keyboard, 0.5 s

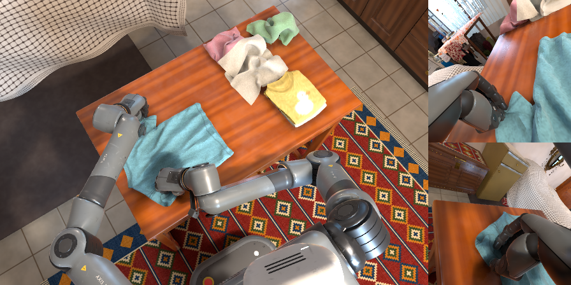R -140 1055 249, 0 100 1, -96 -1 27, 16, tips 17 30 123, 25 63 125, 6 63 124, -14 63 121. L -251 1058 502, 1 100 1, -26 1 -97, 0, tips 15 -44 121, 24 -54 124, 6 -55 123, -13 -51 121. Base. Camera 1834, -1 93 36, 100 1 0

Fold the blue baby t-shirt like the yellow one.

L> a11 r15 w5 i2 q3
